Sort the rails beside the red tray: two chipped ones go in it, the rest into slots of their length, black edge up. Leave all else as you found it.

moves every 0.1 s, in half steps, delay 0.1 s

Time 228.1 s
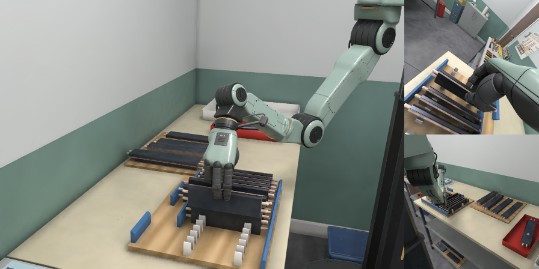C519 R516618476500600500472500404011t519541648i531570650m508570650r487552567e586597548

R500526502
R502548500
R502546500498500501500t501517494i498492497
R500530500
R501526502500500500500
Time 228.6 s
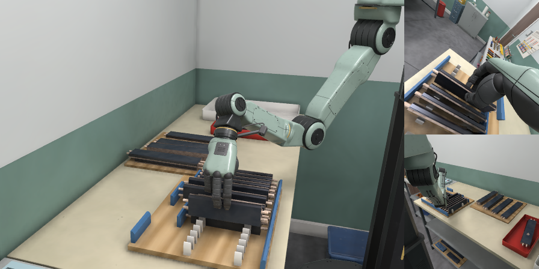C519 R516626476500600499472499404011t519541648i531570650m508570650r487552567e588600550

R500520500
R500512500
R500508500
hold
hold
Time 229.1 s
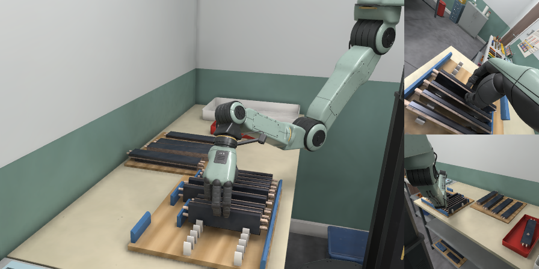C519 R516631476500600499472499404011t519541648i530570649m508570650r487552567e590601550

hold
R500500500t501509498i500496499m500495498
R500502500t500501500i500499500m500499500
Rt500499500i500501500m500501500
R501500502
R501496502t500499499i500501499m500500499
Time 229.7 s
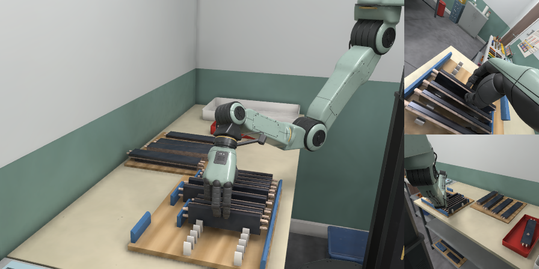C519 R516631476500600499472499404013t519540648i531572650m508572651r487552567e590601550

R500488502t500498500m500500499
R498484508t500494500i500505500m500505499r500500501
R496486516t500491501i500509501m500510500r500498505
R492490533t500489501i500511501m500512501r500499506
R487494552t500488500i500511500m500512500r500499506
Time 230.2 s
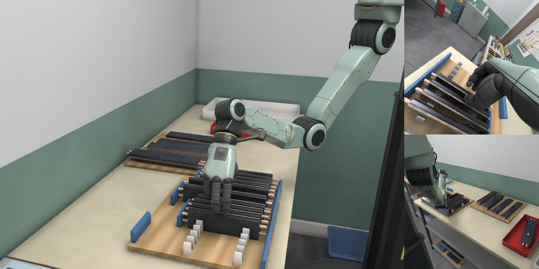C519 R516628478499600499472499404024t519534648i531577650m508577650r487551569e589601551

R481498578501500502500t500488500i500511500m500511500r500499506
R476500597t500488500i500511500m500511500r500498505
R474502609t500488500i500511500m500511500r500498504
R473502613502498500500t500489500i500511500m500511500
R472502615501498502500i500508500
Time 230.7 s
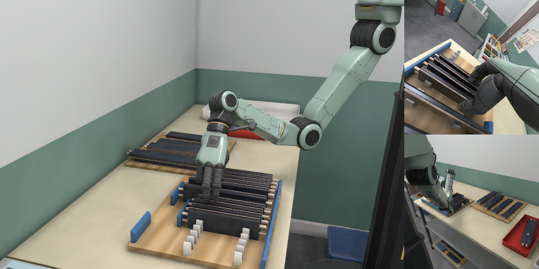C519 R511628501498600499472498404060t519516649i531595650m508596650r487549578e588605562

R470500614501500502500r500500501
R472502615
R473502613502500500500
R473500613501500502500
R470500614503500503500
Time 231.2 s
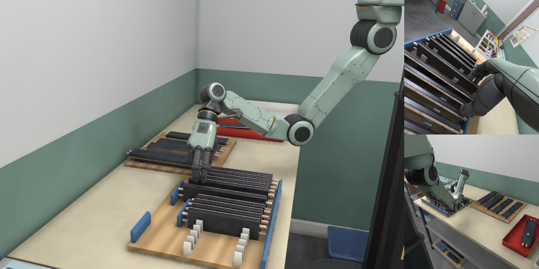C519 R503628533496600499473498404075t519509649i531603650m508603650r487548580e586606576

R471502612
R472502615502500500500
R472504615501500502500
R472508615
R473512613503500503500
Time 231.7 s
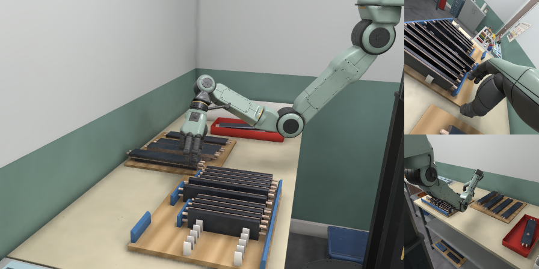C519 R495629565494600500473498404075t519509649i531603650m508603650r487548580e582603590

R473514613
R470514614501500502500
R471516612501500502500
R473516611503500503500
R474514607503500503500
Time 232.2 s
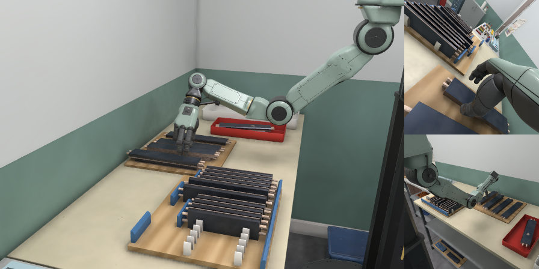C519 R487633597492600501473499404075t519509649i531603650m508603650r487548580e575595605

R478510591
R484508574501500502500
R488506551
R493502529
R497500514
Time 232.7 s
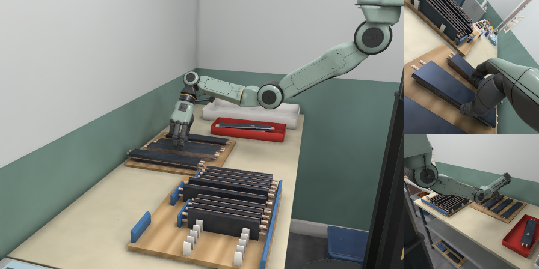C519 R481636620490600501474499404075t519509649i531603650m508603650r487548580e569583617

hold
hold
hold
hold
R499518498t500505500i500497500m500496500
R499534496t500506500i500495500m500495500
